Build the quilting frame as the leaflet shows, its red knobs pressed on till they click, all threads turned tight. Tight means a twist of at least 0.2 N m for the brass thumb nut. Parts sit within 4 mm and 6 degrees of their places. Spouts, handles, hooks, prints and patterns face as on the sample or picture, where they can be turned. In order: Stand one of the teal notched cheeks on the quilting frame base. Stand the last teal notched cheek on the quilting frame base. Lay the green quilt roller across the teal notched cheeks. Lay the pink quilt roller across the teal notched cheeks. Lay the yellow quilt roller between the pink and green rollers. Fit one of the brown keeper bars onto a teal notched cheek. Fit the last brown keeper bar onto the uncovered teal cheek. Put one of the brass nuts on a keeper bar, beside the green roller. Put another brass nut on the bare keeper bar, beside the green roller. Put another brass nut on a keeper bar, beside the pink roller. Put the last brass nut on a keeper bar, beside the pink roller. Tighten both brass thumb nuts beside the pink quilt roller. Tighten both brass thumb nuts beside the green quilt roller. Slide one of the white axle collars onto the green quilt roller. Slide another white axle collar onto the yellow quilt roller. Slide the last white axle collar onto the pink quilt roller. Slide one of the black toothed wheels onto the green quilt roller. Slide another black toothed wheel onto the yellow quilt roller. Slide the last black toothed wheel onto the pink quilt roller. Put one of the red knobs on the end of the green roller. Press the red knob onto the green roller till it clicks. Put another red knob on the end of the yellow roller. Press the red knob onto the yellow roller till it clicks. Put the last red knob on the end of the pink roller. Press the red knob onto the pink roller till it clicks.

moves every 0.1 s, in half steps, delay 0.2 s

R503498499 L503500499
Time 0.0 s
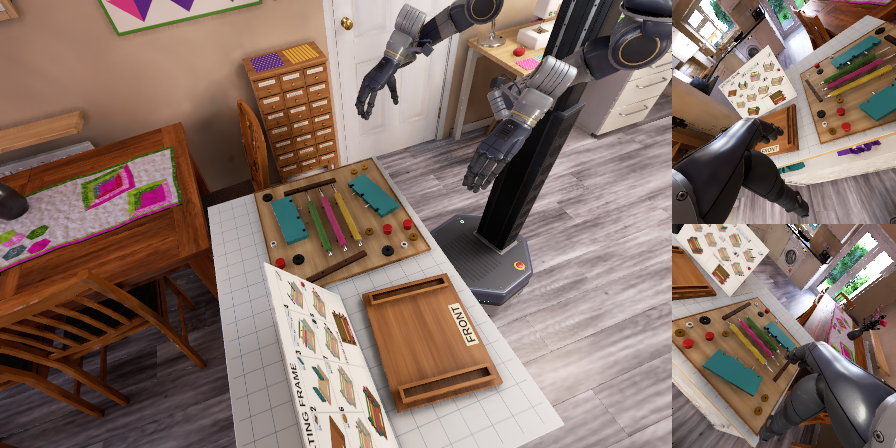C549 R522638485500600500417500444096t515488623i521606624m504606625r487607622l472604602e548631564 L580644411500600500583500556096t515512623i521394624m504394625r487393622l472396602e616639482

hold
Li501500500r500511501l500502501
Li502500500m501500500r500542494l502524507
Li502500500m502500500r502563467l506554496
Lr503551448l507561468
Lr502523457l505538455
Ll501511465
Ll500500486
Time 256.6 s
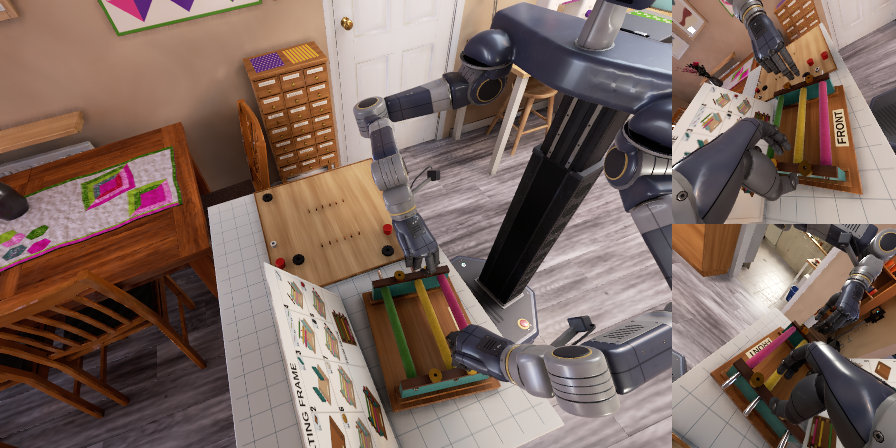C549 R535670366500600500550500413035t515522624i524571625m507572625r490540566l479539559e515631463 L552668307500600500569500427035t515478624i524429625m506428625r490460566l479461559e638637307

R481498498499462502500 L493492501499464502500
R481500498499464502500 L493492501500464500500
R480502499500464500500 L492492503500464500500e513496500
R480504499500462500500 L492494503500464500500e512494499
R481508498500464500500 L493494501500464500500
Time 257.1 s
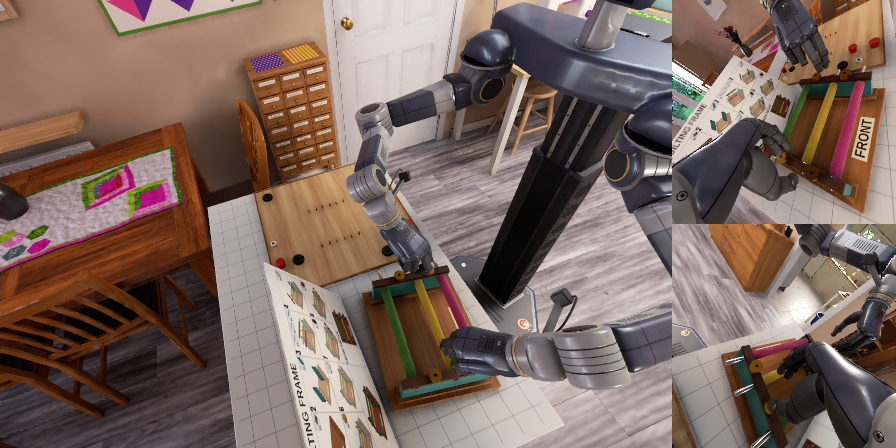C549 R529669364500600500577500436035t515522624i524571625m507572625r490540566l479539559e516630454 L549666306500600500589500455035t515478624i524429625m506428625r490460566l479461559e643638307

R481516498500466500500 L491494500500462500500
R483524498499470502500 L491496500500462500500
R490526502499482502500 L492496503500464500500
R498524504 L492496503500464500500e500486496
R500514504 L490496502497464501500
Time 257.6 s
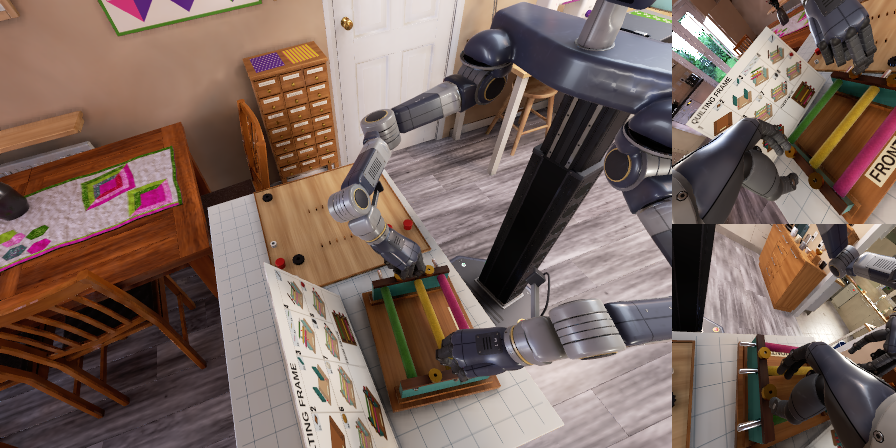C549 R524674363500600500594500466035t515522624i524571625m507572625r490540566l479539559e520629441 L546665305500600501600500492035t515478624i524429625m506428625r490460566l479461559e646637307

R500504504500500500500 L490496502497464501500
L493498501500464500500
L493500501500464500500
R504498502 L491500500500462500500
L491498500500462500500
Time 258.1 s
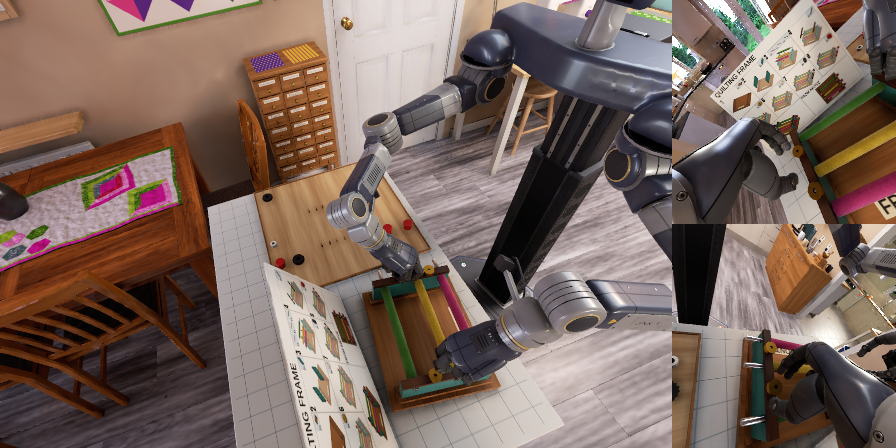C549 R523677363500600500594500467035t515522624i524571625m507572625r490540566l479539559e520630440 L544664305500600500597500523035t515478624i524429625m506428625r490460566l479461559e645634306

L490498502500464500500
L490500502500464500500e472492498
L490502502500464500500e468488498
L493502501500464500500
L493502501500462500500
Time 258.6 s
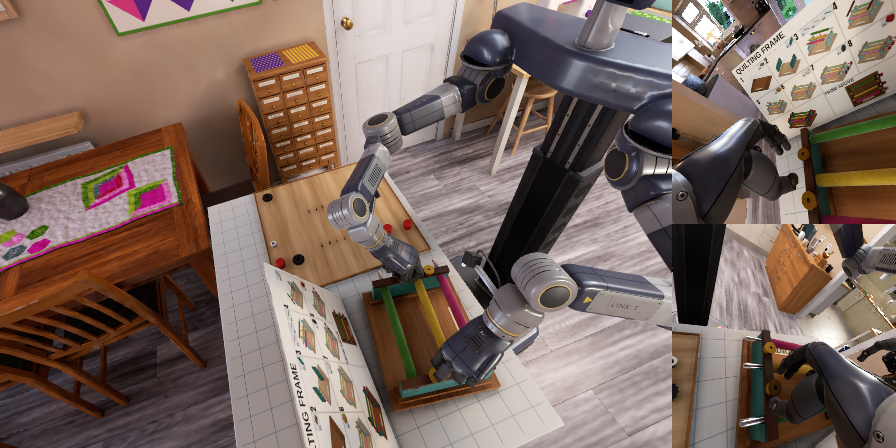C549 R524677363500600500594500467035t515522624i524571625m507572625r490540566l479539559e520630440 L541665305500600500581500558035t515478624i524429625m506428625r490460566l479461559e637632306

L493502501500462500500
L491502500498464499500
L491504500498464499500
L492506503500464500500e457492506
L492508503500464500500
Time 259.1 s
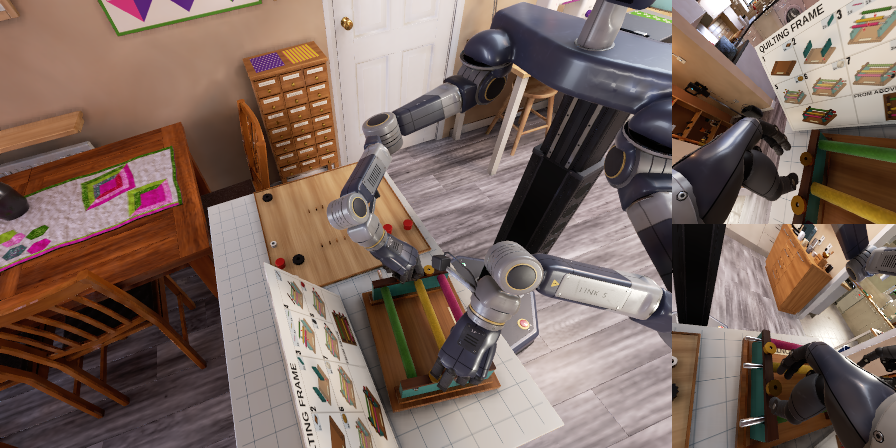C549 R524677363500600500594500467035t515522624i524571625m507572625r490540566l479539559e520630440 L539666304500600500559500581035t515478624i524429625m506428625r490460566l479461559e630632306

L493508501498464499500
L495508502500464500500
L495510502500464500500
L495514502500464500500
L495522502500466500500
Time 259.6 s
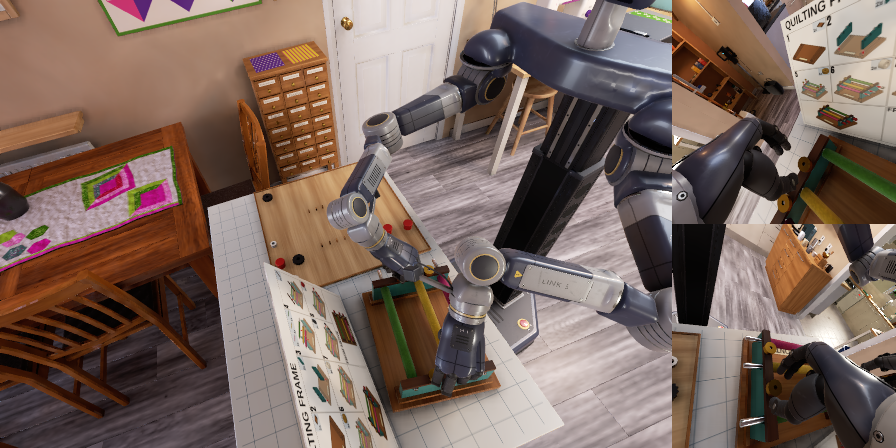C549 R523677363500600500594500467035t515522624i524571625m507572625r490540566l479539559e520630440 L536669304500600501524500597035t515478624i524429625m506428625r490460566l479461559e617632309

L496526500498468499500e466504515
L497526501498480499500
L501522503
L503512504
hold
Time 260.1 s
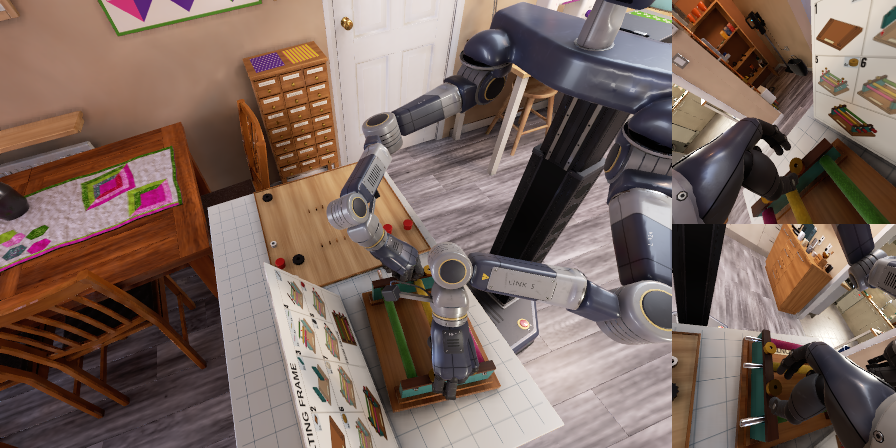C549 R523677363500600500594500467035t515522624i524571625m507572625r490540566l479539559e520630441 L535675303500600500499500600035t515478624i524429625m506428625r490460566l479461559e610634312

hold
hold
R501504503 L499504502
R501508503 L499508502
R502514505 L501514503
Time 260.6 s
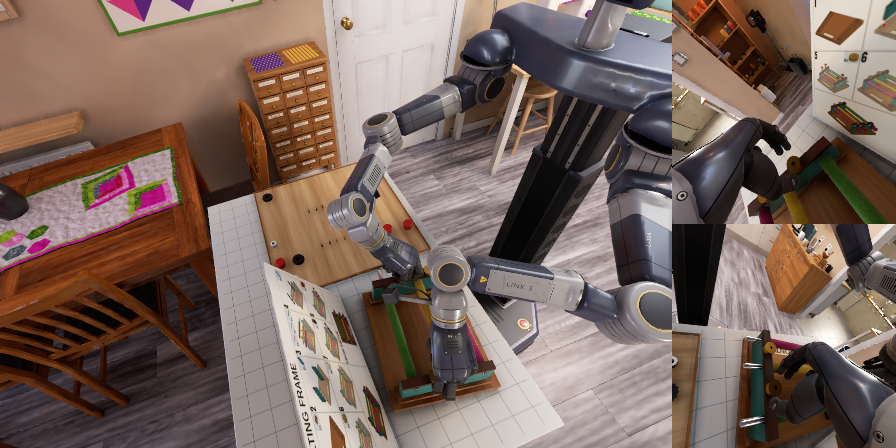C549 R523677363500600500594500467035t515522624i524571625m507572625r490540566l479539559e520630441 L535676303500600500499500600035t515478624i524429625m506428625r490460566l479461559e611635312

R502516505t500504500i500496500m500495500 L500516504t500497500i500503500m500504500
R502514505t500505500i500495500 L498514504t500496500i500509500m500510500
R503510504t500505500i500495500m500495500e501498498 L499510502t500496500i500504500m500504500
Rt500504500i500495500m500495500 L501506503t500496500i500504500m500505500
R501500503500504500500t500504500i500495500m500495500 L503500504499502502500t500497500i500503500
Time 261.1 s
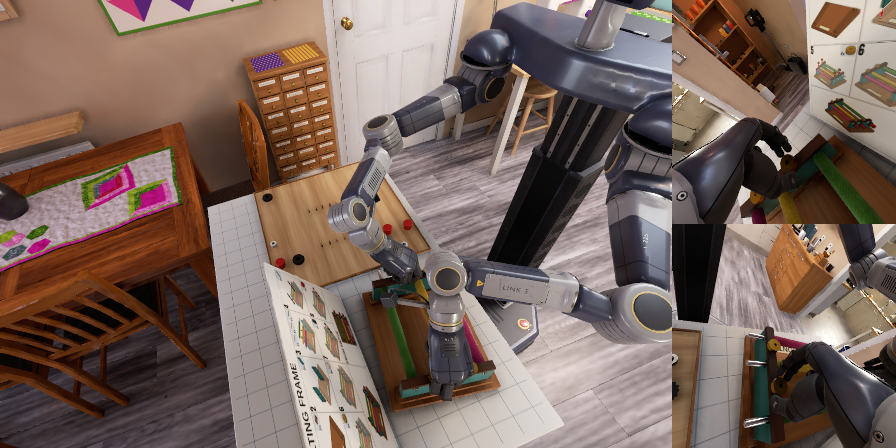C549 R524681363500600500594500467026t515526624i524567625m507567625r490540566l479539559e521631441 L534681303500600500499500600025t515474624i524435625m506435625r490460566l479461559e610637313

R501498503500522500500t499500500i500499500m500499500 L501498503500522500500t500501500i500501500m500501500
R501498503499544502500t500508498i499497499m499497498r500500499l500500499 L502498501500546500500t500494499i499502500m500502499r500500499
R501500503499572502500t501516495i499494497m499493496r500500497l500500497e481522575 L502498501500572500500t501487496i499504498m500505497r500500497l500500497e568496475
R501500503500594500500t503521493i499491497m499490496 L503498504500592500500t501485496i499505498l501500497
R503498504498598499500t503517495m500492497r500500497e487508582 L503498504500596500500i499505498m500506498r500500497e583496480
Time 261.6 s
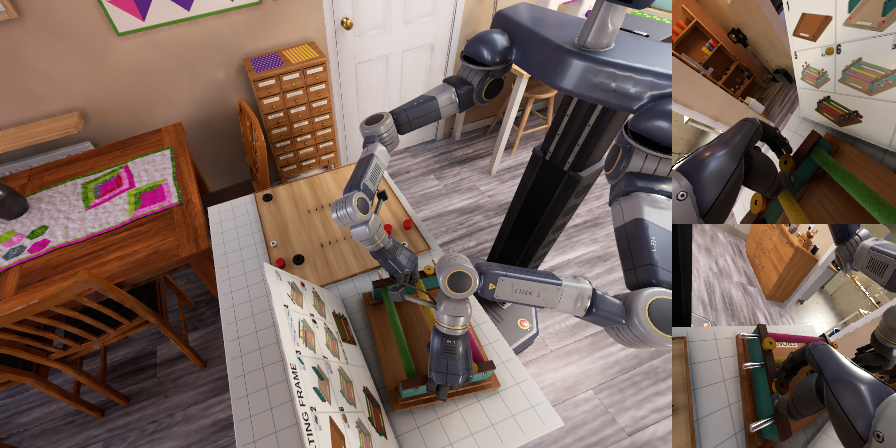C549 R523681363499600500584501445021t515528624i523564625m506564625r490540565l479539559e519633447 L534681303500600500523500597021t515472624i523436625m506436625r490460566l479461559e615637311

R501498503498592499500t502514496i499493498m500493497r500500497l501501498 L502498501502592501500t500486496i499507498m499507498r500500497l501499498
R502498501498586499500t502515495i498493498m500492497l501501498 L500498500502586501500t500484495i499508498m499508497l500500498e555488491
R502498501500580500500t503518494i498491497m500491496r500500497l501501498e498494523 L500498500501582503500m500509497r500500497l500500498e539480492
R501498503500578500500l500500498 L500498500499578502500t500482494i499509497m500509496r500500497l500500498
R501498503500580500500t503519494i499490497m499489496r500501497l500500498 L500498500500578500500m500509497l500499498
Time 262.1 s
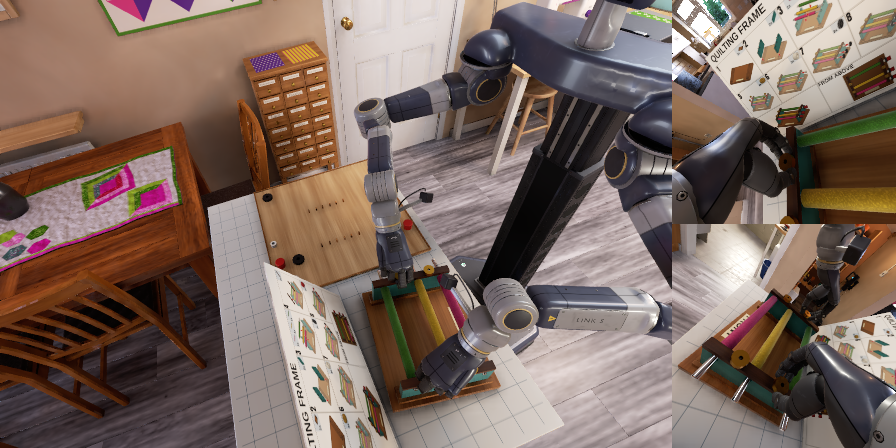C549 R524681364499600500513500401019t515530624i523563625m506564625r490540561l479540555e515634466 L534681304501600500589499546018t516470624i523437625m505437624r490460561l479460555e635635306

R502498501500582500500m499489496l500500498 L500498500502580501500
R500498500500584500500 L499498502502582501500t499481494r500499498l500499498
R499498502500588500500e507500439 L501498503500588500500
R501498503500592500500m500490496r500501499l500501499 L501498503500592500500
R499498502500598500500 L499498502503598499500i498508498r499499499l500499499
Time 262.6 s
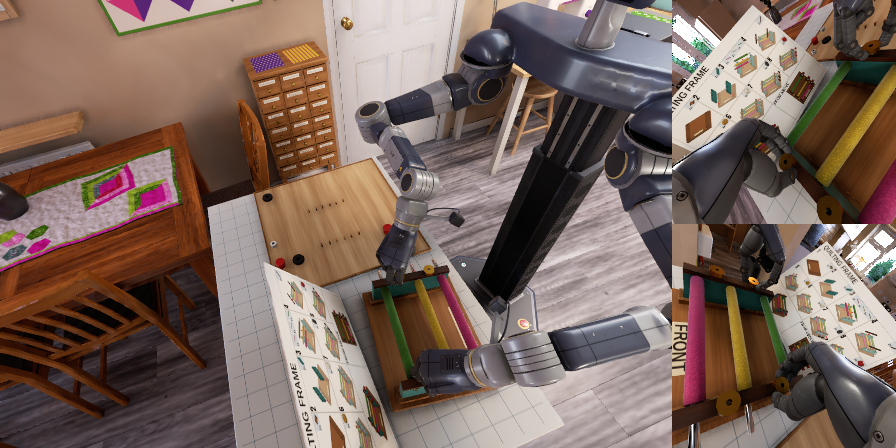C549 R524681364500600500434500425018t515530624i524563625m506563625r490541557l479541552e516634459 L534681303500600499593500464018t516471624i524438624m506438625r490459557l478459552e633636307

R499498502500600500500e530506406 L500498504503600499500e388466519
R501498503502584501500r499501499 L499496506500584500500
R501496503502562501500t502515496i499493498m500492497r500501499 L499496506500562500500t499486496i499507498m500506498r500499500
R502496505500534500500t501505499i499498499m500497499r500501500 L499496506500534500500t499495499i500503499m500502499
Rt500499500i500501500m500501500r500499501 Lt500501500i500499500m500499500r500501500
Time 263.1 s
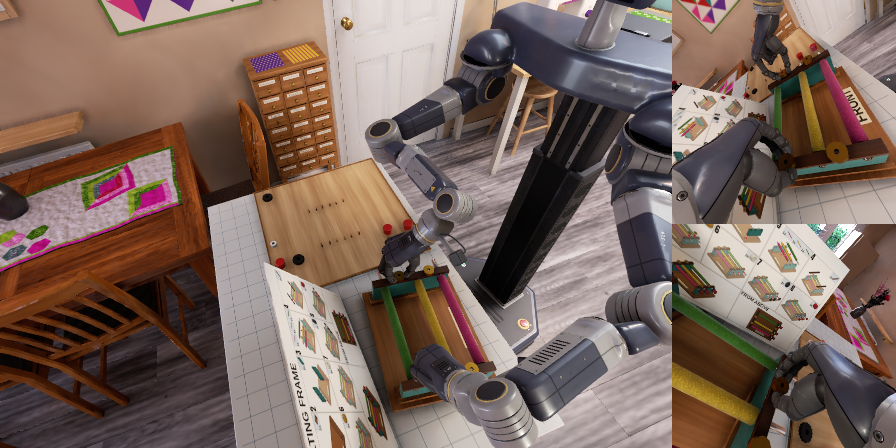C549 R524681363500600500401500489018t515530624i524562625m506563625r490542556l478542551e522636441 L535681303499600500544500410018t517470624i523437625m506438625r490459556l478458551e614631310

Rt500498500i500502500m500502500 Lt499502500i500498500m500498500r500501500
R501498503t500497500i500503500m500503500 Lt499503500i500497500m500497500
Rt500496500i500504500m500504500 Lt499504500i500497500m500496500
Li500497500
Ri500503500r500500503l500500502 Lt499502500m500497500r500500503l501502502
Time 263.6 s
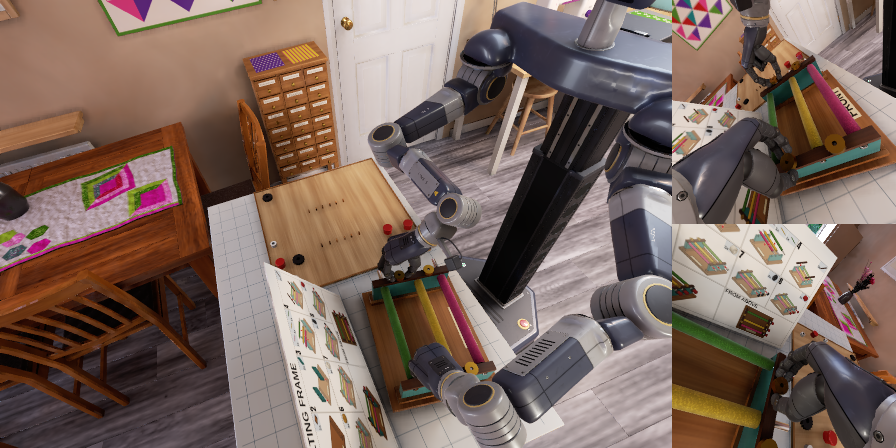C549 R524681364500600500400500499026t515526624i524566625m507567625r490541557l478542551e524636437 L534681303499600500535500406026t517475624i524434625m506434625r490459556l478458551e608629312

Rm500501500r500499503l500499503 Li500498500m500497500r500501504l501503503
Rm500501500l501497504 Lt499500500i500498500r500499505l500501504
Ri500501500r500499506l501498505 Lr500500505l500501503
Rl500500503 Lt499500500r500500504
Rl500500503 Lr500501503l500500502
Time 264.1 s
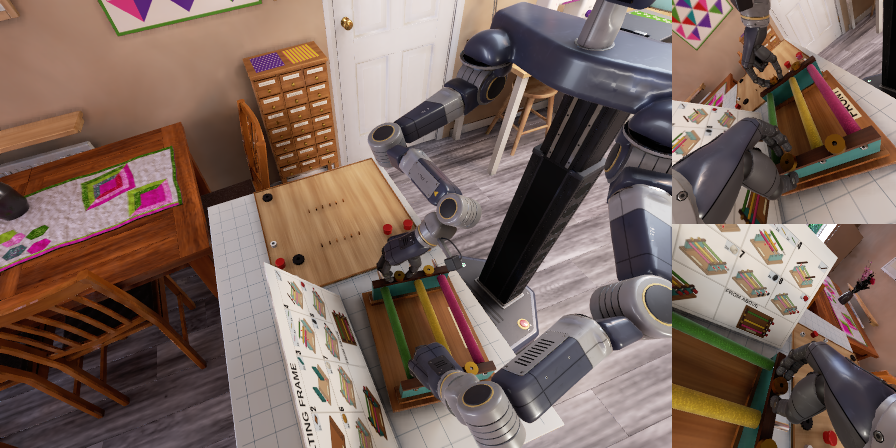C549 R524681363500600500400500499031t515524624i524569625m507570625r490540561l479539556e524636437 L534681303500600500535500406031t516476624i524430625m506430625r490459562l478460555e608629312

Rr500500502 Lr500500502l501500502
Lr500500502
R498498504500496500500l500500501 L503498504500496500500l500500502
R498498504500478500500 L503498504500478500500l500500502
R500500504500456500500e479490539 L503500504500454500500
R503500504500428500500 L503498504500428500500e582526478
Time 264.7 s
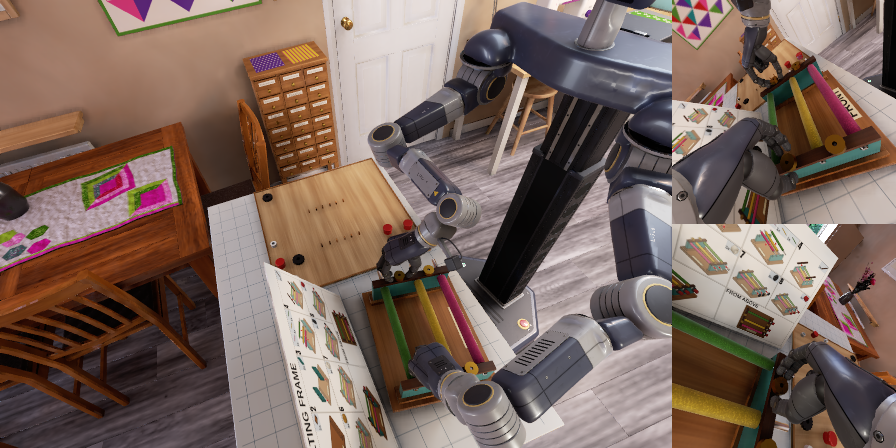C549 R523681363500600500400500497031t515524624i524570625m507570625r490540566l478539559e524636438 L534681303500600500536500407032t515477624i524430625m506430625r490460566l479461558e608629312

R501498503500406500500 L503498504500408500500
R500496504498402499500e474494590 L502498505500402500500e590518488
R500498504498406499500 L502496505500404500500
R501498503498410499500e488490565 L500496504499410502500
R501500503500416500500e490478548 L500498504501416503500e530496497
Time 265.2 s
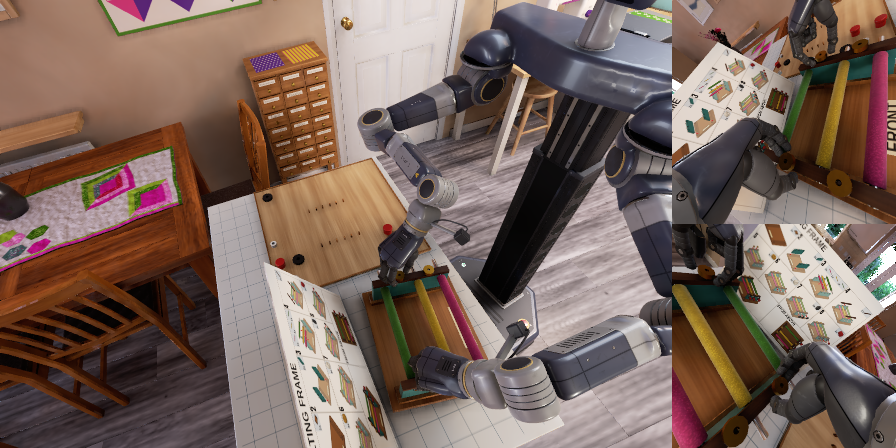C549 R524681364500600501431501428031t515524624i524570625m507570625r490540566l478539559e516634460 L535681303501600500592499460032t515477624i524430625m506430625r490460566l479461559e634635306

R499498502498420499500 L500498504502420501500m501500500e510524507
R497498501498420499500 L501498503500420500500e488548516
R497498501498422499500 L499498502500420500500
R499498502498420499500 L500498500500420500500
R502498501498416499500 L500500500500416500500
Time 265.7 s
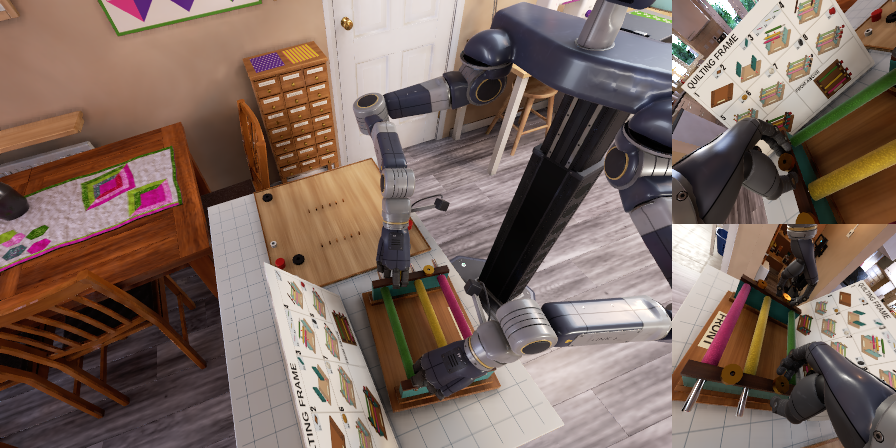C549 R523681364500600501502501400031t515524624i524570625m507570625r490540566l478539559e515631467 L535681304500600500593500536032t515477624i524430625m507430625r490460566l479461559e636641308

R502498501500412500500 L501500503498412499500
R504500502500404500500e512496421 L501498503498404499500e415498514
R504498502500400500500t500504500i500497500m500496500 L502498501500400500500t500496500i500503500m500503500
R502496501497416501500i500496500m500495500 L502498501500416500500i500504500m500504500
R501498503497440501500t500504500m500495500 L503500504501440498500t500496500e437492520
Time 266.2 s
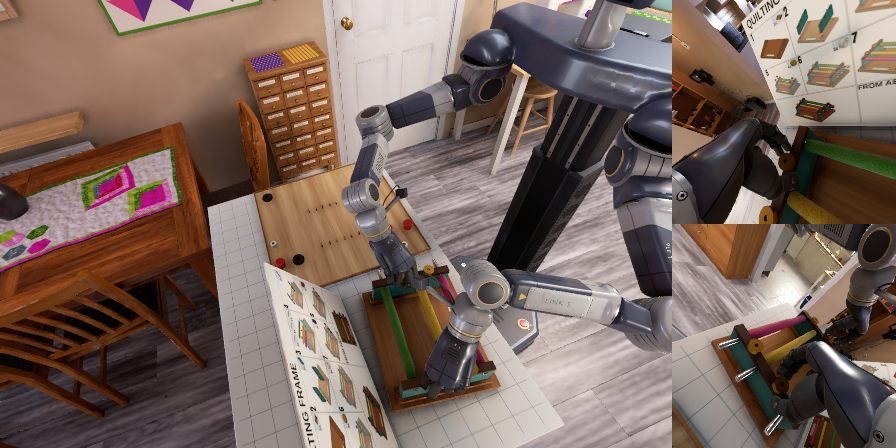C549 R523681364500600501569500427031t515524624i524570625m507570625r490540566l478539559e517634455 L534681304499600500545500589032t515477624i524430625m507430625r490460566l479461559e623643311

R503498504500468500500t500504500i500496500m500495500 L503498504499468497500t500496500i500504500m500504500
R503498504502494501500i500496500 L503498504499492497500i500504500m500504500
R500498504501522503500t501500500i499501500m500499499 L503498504500520500500t500501500i500499500m500499500
R500500504499546502500t501508498i499498499m500497498r500501499l501500499e484510550 L501498503500546500500t500493498i499502499m499502499r500500499
R500500504500574500500t502516495i499494498m499492496r500500497l501500497 L501500503500574500500t501484495i499505498m499505497r500500497l500500498
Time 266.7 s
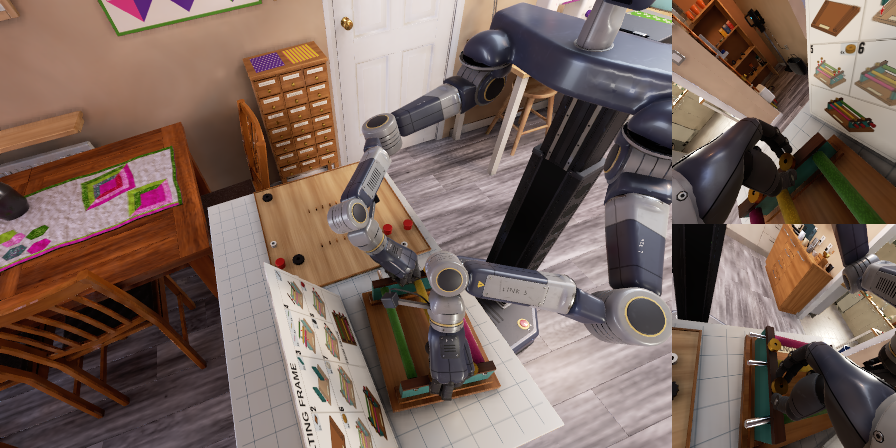C549 R523681363501600500594499466021t515528624i524565625m507564626r490540566l478539559e520631441 L534681303500600500500500600022t515472624i524436625m507435625r490460566l479461559e611642315

R501500503500594500500t502520493i499491497m499490496e482514587 L502500501500594500500t501479493i499509497m499509496l501500497
R503500504500596500500r500500497l501500497 L504498502500596500500t501481494m500508497r500500497
R503498504498592499500i498490497m500490496r500500497l501501498 L502498501500592500500i499509498r500500497l501499497e567494486
R502498501498586499500r500500497l501501498 L499498502500586500500i498509498m500509498r500500497e554482486
R502498501500582500500r500500497l500500498e494482526 L499498502502582501500m500509497r500500497l500500498e538478490
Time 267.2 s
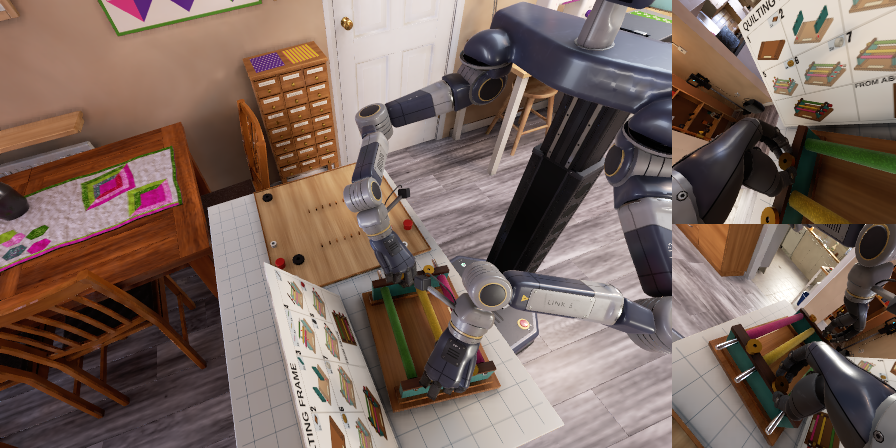C549 R523681364500600501551501414018t514531623i524565625m506563625r490540563l479539556e516634461 L535681304500600500563500577018t516469623i524436624m505436624r490460563l479461557e629643310

R501498503499580502500i499491498r500500497l500500498 L500498500502580501500t500482494m500508497r500500497l500500498
R502498501500580500500 L502498501502578501500
R502498501500580500500r500501498l500501498 L502498501499580502500
R502498501500584500500 L500498500499584502500t499482494r500499498l500499498
R501498503500588500500e507506444 L499498502500588500500
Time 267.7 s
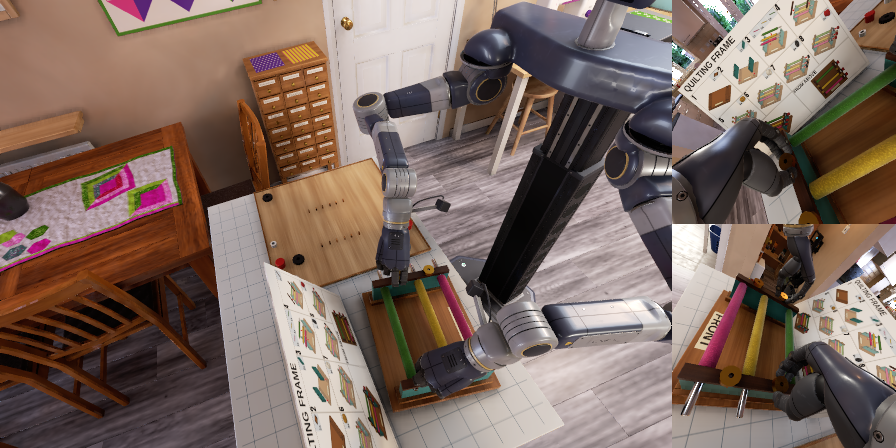C549 R523681364500600501476501403018t514531623i524564625m506563625r490540559l479540553e514630467 L535681304501600500599499511018t517470624i523437625m505437624r490460559l479460553e638639308

R499498502499592502500t503518494r499501499l500501499 L499498502500592500500
R499498502499598502500e521504410 L499498502500598500500t498482494r499499499l500499499
R499498502500600500500 L499498502500600500500
R499498502500584500500r500502499 L498498504500584500500
R499498502500560500500t502514496i499493498m499493498r500501499e525502443 L499498506500560500500t498486496i499506498m501505498r500499500
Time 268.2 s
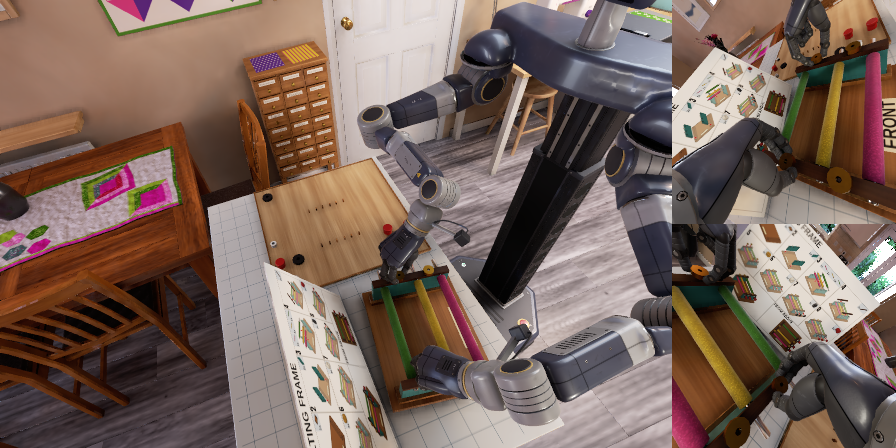C549 R524681364500600500412500453018t514531623i524564625m507563625r490541557l478541551e517632450 L535681303500600500574500433018t517470624i523437625m505437624r490459557l478459551e624637309

R498498504500532500500t501505499i500498499m500498499r500499500 L498496508498532499500t499495499i500502500m500502500
Rt500499500i500501500m500501500 Lt500501500i500499500m500499500r500501500
Rt500499500i500503500m500502500 Lt500502500i500498500m499498500r500501500
R501498503t500498500i500504501m500504500 L502498505499502497500t499503500i500497500m500497500
Rt500497500i500504500m500504500 L502498505t499503500i500496500m500496500
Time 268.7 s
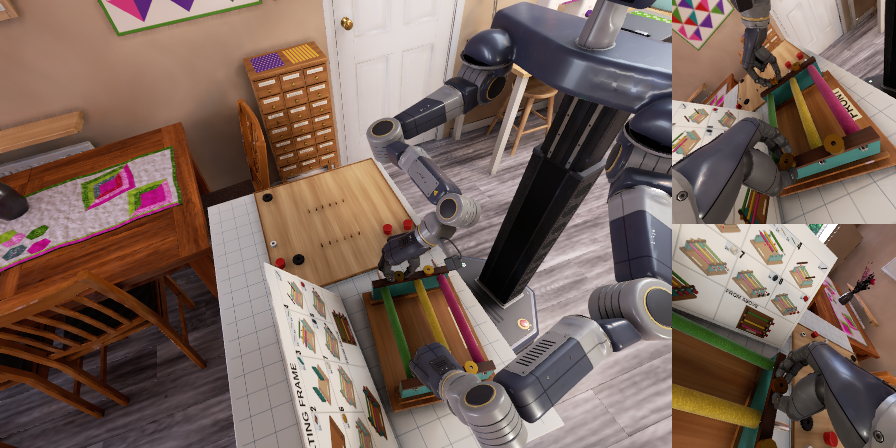C549 R523681364500600499400500498020t514529624i524564625m506564625r490541556l478542551e523633438 L534681303499600500536501407020t518471624i524436625m506436625r490458556l478458551e608631312

Ri500502500 Li500497500
Rm500502500
R503500504500502500500t501498500i500501500m500502500r500500503l500499501 Lt499501500m500499500r500500502l500501501
Rr500499504l501498505 Lt499501500i500499500m500499500r500501506l501502505
Rr500499507l500499504 Lt499501500l500501504
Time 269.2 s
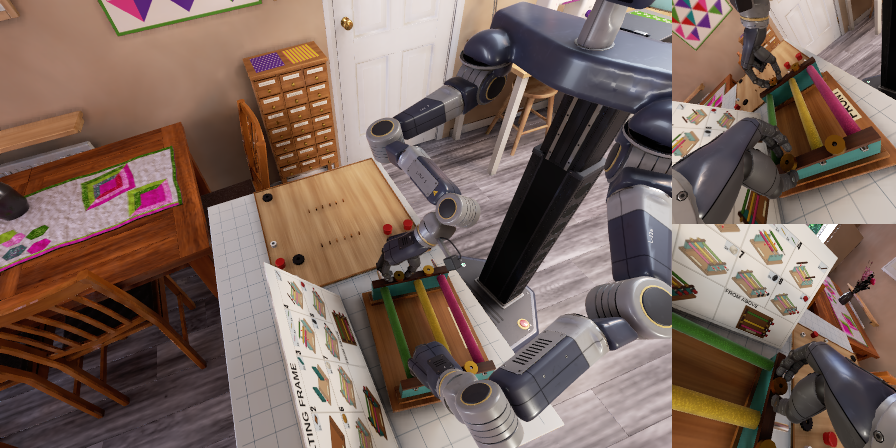C549 R523681364500600500400500498028t514525624i524569625m506568625r490541557l478542551e523633438 L534681304500600500535500406028t517475624i524431625m505432624r490459556l478458551e607631313

R499498502i500501500r500500505l500499503 Lt499501500i500499500m501499501l500501503
R498498504500496500500m500501500l500500502 L501498503500496500500t499501500m501499501r500500502l500500502
R498498504500476500500r500500502 L501498503500478500500r500500502
R500498504500454500500r500500502l500500502 L503500504500454500500r500500502l501500502e556518481
R501498503500428500500r500500502e471488564 L505500504499426502500r500500502
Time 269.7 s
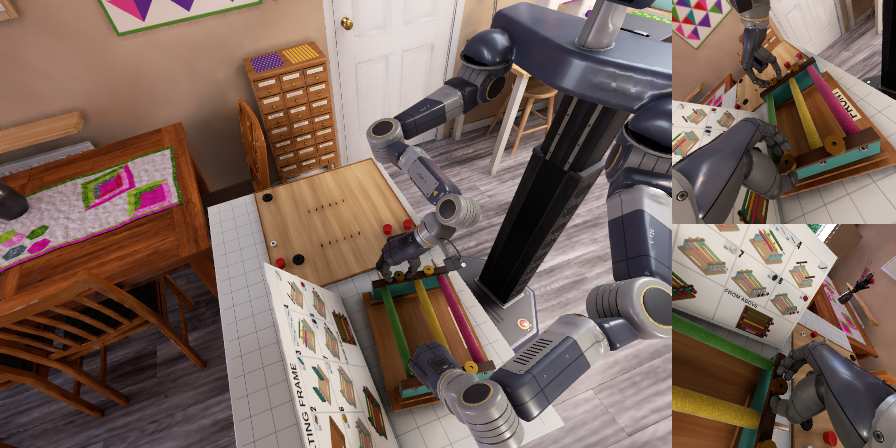C549 R523681364500600500400500498031t515524624i524570625m506570625r490540564l478540556e523633438 L534681304500600500536500407031t516476624i524430625m506430625r490460562l478460555e607631313

R501498503500406500500l500500502 L505498504499406502500r500500502l500500502
R503498504500402500500e474490590 L502496505500402500500l500500502
R502500505498406499500 L499496506500406500500
R500500504498412499500e488486565 L498498504499412502500
R499500502498418499500e491478547 L500500504501418503500e529518505
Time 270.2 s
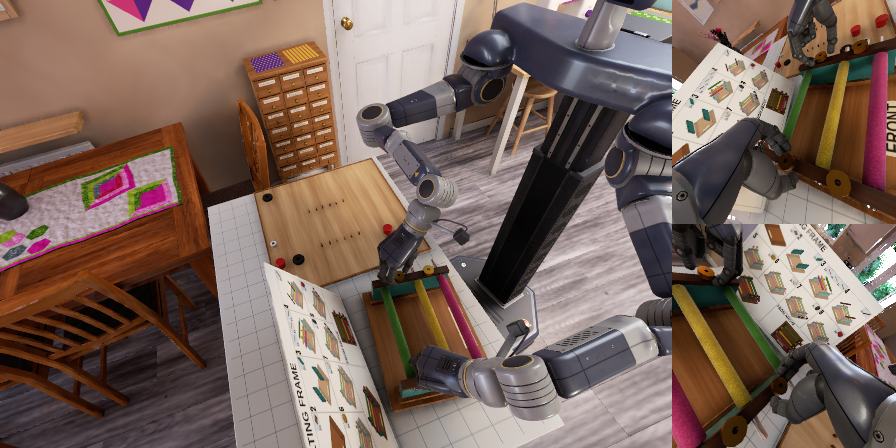C549 R523681364500600501425500434032t515524624i524570625m506571625r490540566l478540559e516630456 L535681304501600500588499452031t515476624i524430625m506430625r490460566l478460558e630638308

R499498502498422499500l501499501 L501498503502422501500e508530511
R500498500498424499500 L501496503500424500500
R499496502498424499500 L499498502500424500500
R499498502500424500500 L499500502500422500500
R501500503500420500500 L502498501500420500500
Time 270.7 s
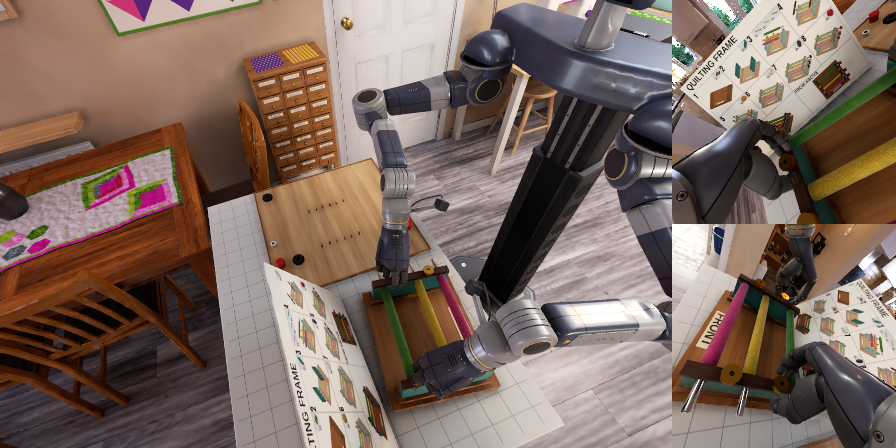C549 R523681364500600500499500400032t515524624i524570625m506571625r490540566l479539560e514629467 L535681304500600500594500533031t515476624i524430625m506430625r490460566l478460559e636643309

R504500502500416500500 L502498501500416500500
R504498502500408500500e513506428 L500498500500408500500e422496513
R502498501500400500500i500499500m500499500 L499498502498402499500t500499500i500501500m500502500
R502498501498412499500t500504500i500496500m500496500 L501498503498412499500t500496500i500504500m500505500
R502498501498432499500e520480423 L503498504500432500500m500505500e431494522
